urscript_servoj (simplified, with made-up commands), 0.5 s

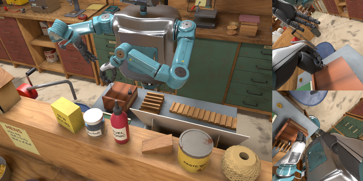R joints 85 60 -53 115 137 -100 166, 336 -164 285, -19 93 -31, -46 -37 -81, 29, tips 55 104 74, 27 144 97, 4 153 102. L joints 77 9 -68 110 69 -77 11, 367 -102 145, 0 1 -100, -14 99 1, 13, tips 14 -33 123, 23 -61 124, 6 -62 125. Torso joints 295. Base. Camera 1152 414 835, -70 -32 -64, -37 93 -6
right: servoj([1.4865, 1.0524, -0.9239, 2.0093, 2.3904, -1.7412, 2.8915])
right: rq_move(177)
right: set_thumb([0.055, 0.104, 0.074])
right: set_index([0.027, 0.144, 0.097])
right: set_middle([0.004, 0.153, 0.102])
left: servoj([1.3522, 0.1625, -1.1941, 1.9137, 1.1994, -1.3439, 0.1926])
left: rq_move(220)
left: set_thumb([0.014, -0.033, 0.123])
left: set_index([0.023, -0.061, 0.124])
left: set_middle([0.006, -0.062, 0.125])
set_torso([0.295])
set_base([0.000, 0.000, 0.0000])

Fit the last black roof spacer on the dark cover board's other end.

right: rq_move(176)
right: set_index([0.027, 0.143, 0.098])
right: set_middle([0.004, 0.154, 0.102])
left: servoj([1.3317, 0.1725, -1.2086, 1.9274, 1.1790, -1.3314, 0.1941])
left: rq_move(255)
left: set_thumb([0.015, -0.045, 0.120])
left: set_index([0.022, -0.056, 0.123])
left: set_middle([0.005, -0.055, 0.122])
set_base([0.000, 0.000, -0.0002])
